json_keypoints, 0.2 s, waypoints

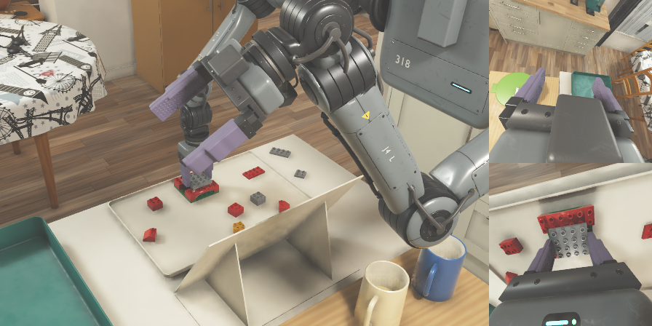R 262 -563 51, 0 0 -100, -100 1 0, 63. L 659 52 639, 79 -20 -58, -12 -98 17, 94. Base. Camera 939 553 984, -50 -66 -56, -81 59 3
{"right": {"points": [261.3, -563.1, 171.0, 303.2, -563.3, 51.2, 220.5, -562.7, 50.8]}, "left": {"points": [564.0, 76.5, 708.4, 651.7, -3.6, 648.7, 665.7, 107.8, 628.8]}, "base": [0.0, 0.0, 0.000]}

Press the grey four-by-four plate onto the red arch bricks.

{"right": {"points": [261.0, -566.1, 170.3, 298.2, -565.9, 50.5, 225.0, -565.9, 50.2]}}
